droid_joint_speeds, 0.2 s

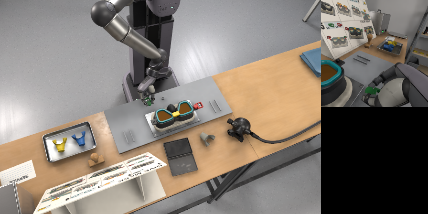R joints 120 38 32 123 47 80 11, 504 -210 61, 62 6 -79, 11 -99 0, 5, tips 13 26 105, 13 51 106, 6 37 54, -8 35 49. Torso joints 825. Base. Camera 1108 -427 1163, -45 20 -87, 32 94 5

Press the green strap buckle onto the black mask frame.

[0.61, 0.64, -0.48, 0.05, -0.78, -1.17, -1.07, 1.00, 0.000, 0.000, 0.000, 0.000, 0.000, 0.000, 0.000, 0.000, 0.000, 0.000, 0.000, 0.000, -0.004, 0.000, 0.000, 0.00]
